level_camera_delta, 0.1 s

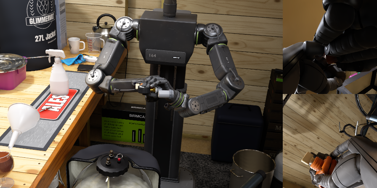R 46 591 1301, -12 -76 -63, 7 63 -77, 18, tips 20 18 104, 15 60 105, 5 38 53, -9 36 47, -18 35 43. L 33 573 1245, -86 -6 -51, 15 92 -36, 14, tips 16 -24 104, 16 -51 106, 3 -51 104, -11 -47 101, -23 -47 92. Camera 1762, 2 43 90, 100 -3 0

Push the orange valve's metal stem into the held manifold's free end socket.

R504499501500499500485t497534486i504465484r500499500l500500500 L494500499500497501486t500465483i501521491m500508497r500502499l500499500
